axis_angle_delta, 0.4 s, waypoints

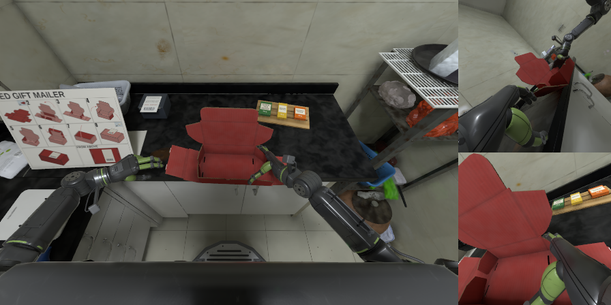R 434 -75 845, 12 86 -50, 97 -20 -12, 96, tips 13 -37 106, 22 130 107, 4 131 108, -13 130 105, -31 125 83. L 411 293 831, 38 -56 -74, -29 69 -66, 67, tips 15 -10 124, 24 -92 125, 6 -92 125, -10 -41 66, -22 -39 59. Base. Head 0 55. Camera 88 0 1413, 58 0 -82, 0 -100 0

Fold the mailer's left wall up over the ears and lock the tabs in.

right position: 0.1 0.0 -0.2; rotation: -0.42 -0.90 0.14 0.2; thumb: 0.0 0.1 0.2; index: 0.0 0.0 0.0; middle: 0.0 0.0 0.0; ring: 0.1 0.1 0.0; little: 0.0 0.0 0.1
left position: 0.1 -0.7 -0.9; rotation: -0.74 0.56 -0.37 0.3; gripper: 8.1; thumb: -0.1 1.4 -0.1; index: 0.0 0.0 0.0; middle: 0.0 0.0 0.0; ring: 0.0 0.0 0.0; little: 0.0 0.0 0.0
base: 0.0 0.0 -0.1
